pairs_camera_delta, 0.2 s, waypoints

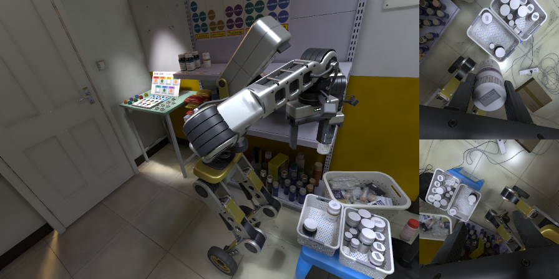R 270 4 548, 15 83 53, -97 22 -7, 70. L 456 -9 774, 16 84 52, -8 54 -84, 43. Base. Camera 1448, -15 -83 -53

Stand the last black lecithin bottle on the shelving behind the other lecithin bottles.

L: position x=-15 y=-61 z=-27 rotation rx=+0.2 ry=-0.2 rz=+0.2 grip=-10
